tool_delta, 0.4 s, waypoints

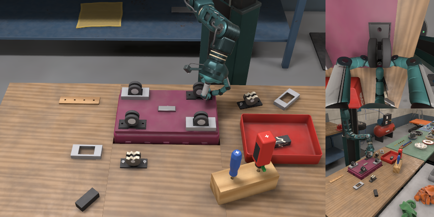R 162 1038 1078, -4 100 0, 52 2 85, 13, tips 0 -17 136, 13 8 136, -11 6 135. Base. Camera 1096, -1 72 70, 100 1 0

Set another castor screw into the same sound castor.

R490506475499499507509t500497500i504502500m494504501 B500500500
